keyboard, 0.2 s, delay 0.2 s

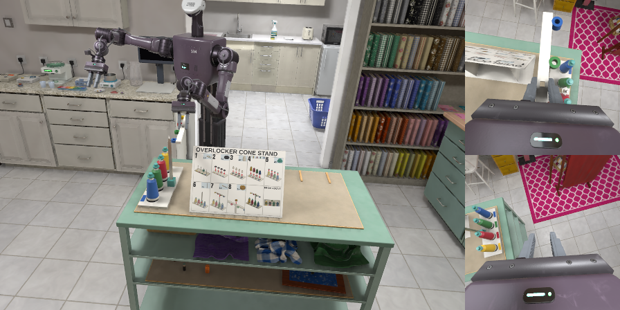R -723 536 1773, -15 82 -56, -97 -1 26, 30. L -213 646 1511, 0 85 -53, -100 0 0, 22. Base. Camera 1808, 2 46 89, 100 -4 0

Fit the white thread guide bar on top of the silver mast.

R> d1 L> d1 x12 B 1 -6 -0.9
